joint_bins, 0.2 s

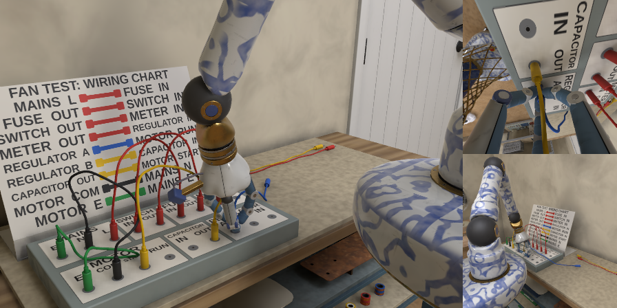R joints -48 43 -6 114 -23 34 102, 389 207 73, 10 -30 -95, 77 -58 27, 6, tips 0 -11 144, 8 8 144, -10 6 144. Torso joints 591. Base. Camera -169 674 461, 73 -60 -34, -63 -77 0

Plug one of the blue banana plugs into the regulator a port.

128 131 128 126 128 127 128 30 128 128 128 128 129 129 128 128 128 128 128 128 128
